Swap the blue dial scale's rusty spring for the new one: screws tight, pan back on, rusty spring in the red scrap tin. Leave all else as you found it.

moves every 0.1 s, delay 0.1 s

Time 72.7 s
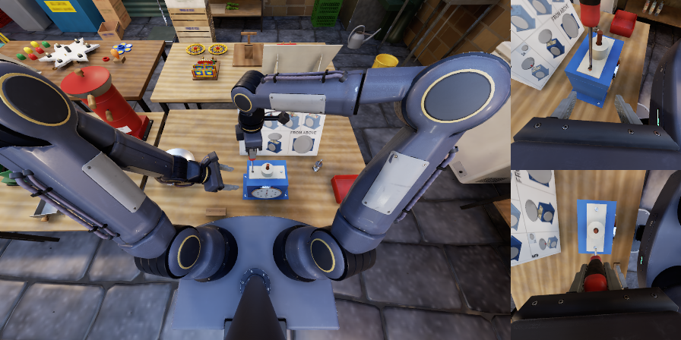C562 R497622332500600499490499400029e563539298 L479653322567572520529500404072e425537290 E500562

R500499499500557500500
R501499499500558500500
R500499499500559500500
R500500499500558500500e494495493
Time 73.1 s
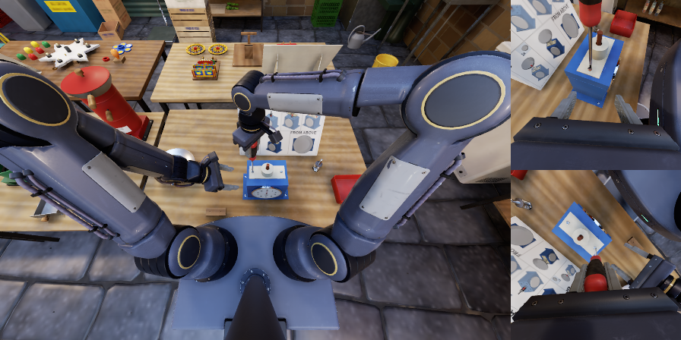C562 R497622332499600500420499440029e559536293 L479653322567572520529500404072e425537290 E500562

R500500499500558500500
R501499499500558500500
R501499499500559500500
R501499499500559500500
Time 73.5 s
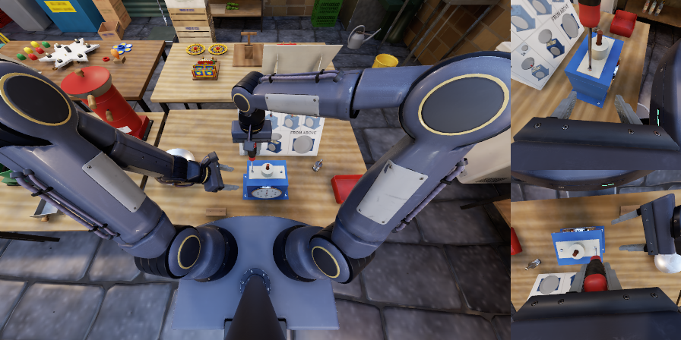C562 R497622333499600500402499519029e556534290 L479653322567572520529500404072e426537290 E500562

R501500499500558500500
R500499499500559500500
R500499499500559500500
R500499499500559500500
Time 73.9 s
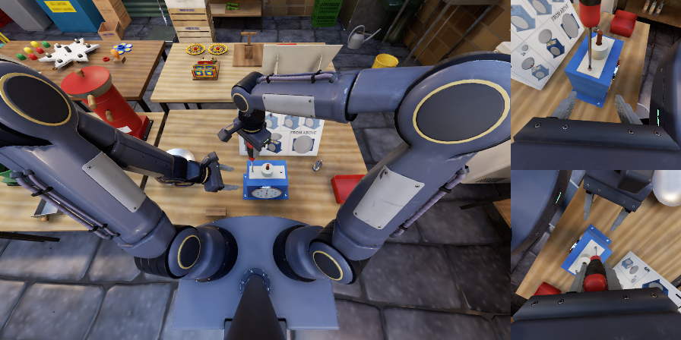C562 R497622333499600500449499586029e552533286 L479653322567572520529500404072e425537290 E500562

R501500498500558500500
R501500499501554500500
R501501499501536500500e496500498
R501502499500514500500
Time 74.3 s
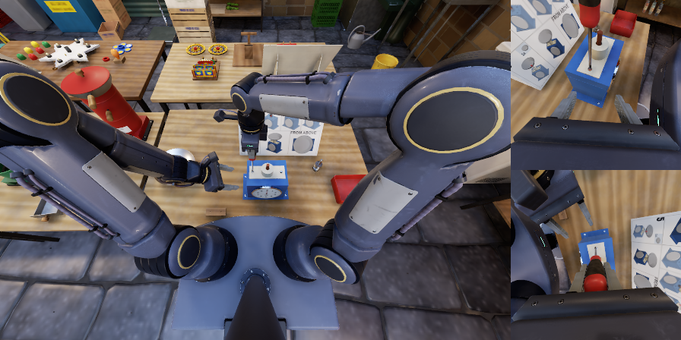C562 R497623333500600501525499597029e549532284 L479653322567572520529500404072e426537290 E500562

R501504499
R500504499500496500500
R500503499500477500500
R500503499500456500500
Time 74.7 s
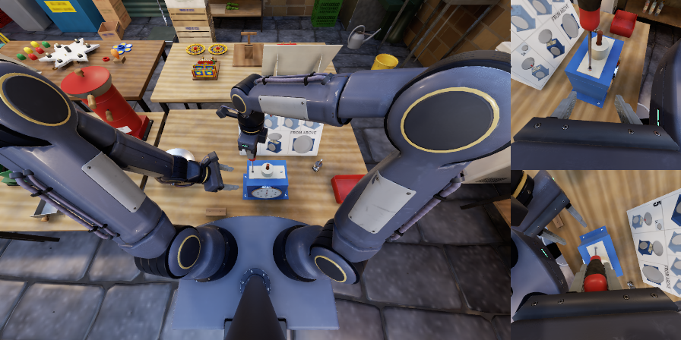C562 R497623333500600501528499596029e549532285 L479653322567572520529500404072e425537290 E500562

R501503499500443500500
R501503499500441500500
R501503499500441501500
R500503499500440500500
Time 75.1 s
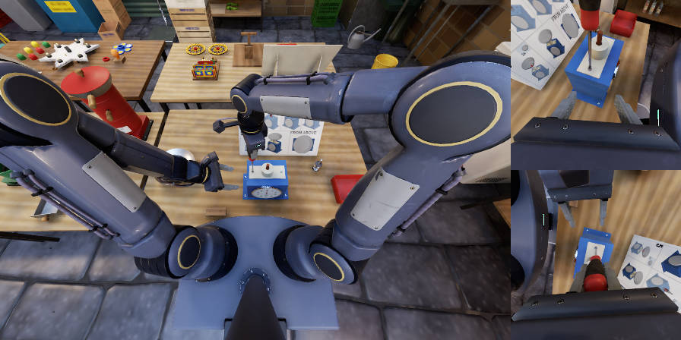C562 R497623333500600501451500587029e553533288 L479653323567572520529500404072e425537290 E500562

R500503498500439500500
R500503498500441501500
R501503498500441501500
R500503498500440501500
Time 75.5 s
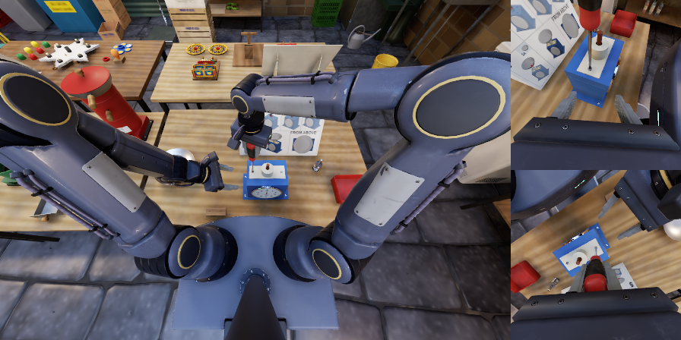C562 R497623333500600501402500521029e557535291 L479653322567572520529500404072e425537290 E500562

R500503498500441500500
R500503499499440500500e510509515
R500503499499440500500
R501503498499439500500
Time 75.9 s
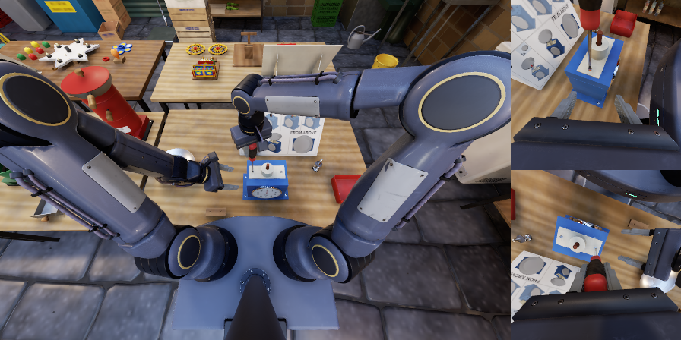C562 R497623333500600500419500441029e560538296 L479653322567572520529500404072e426537290 E500562

R501503498499441501500
R501503498499440500500
R500503498499441500500
R501503498499439500500
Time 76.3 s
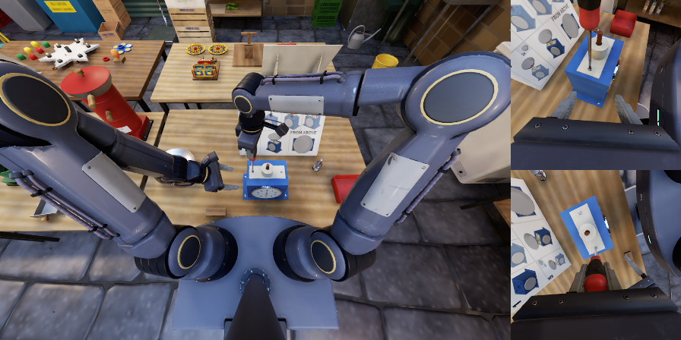C562 R497623333500600500478500402029e563540299 L479653322567572520529500404072e425537290 E500562

R501503498499440500500e510512516
R501503498499441500500
R501503498499440500500
R501503498499441500500
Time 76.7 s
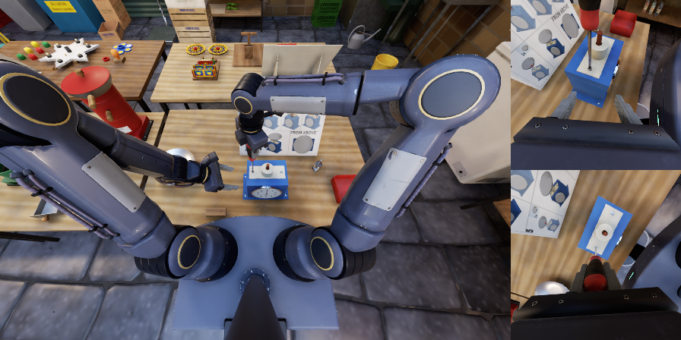C562 R496623333500600500567500426029e567545306 L479653322567572520529500404072e425537290 E500562

R501503498500441500500
R501503498500441500500e508517517
R501503499499440500500
R501503499499440500500
